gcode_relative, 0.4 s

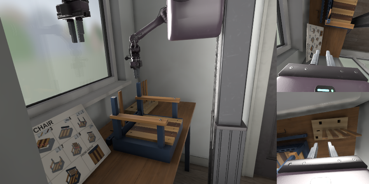R 442 -462 298, 0 0 -100, -19 -98 0, 34. L 456 189 578, 0 0 -100, -100 8 0, 22. Base. Camera 57 740 546, 29 -91 -29, -96 -28 -7

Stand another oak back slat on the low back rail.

T1 G91 G1 X0.1 Y-9.6 Z-21.9
T2 G91 G1 X0.3 Y0.1 Z-0.1
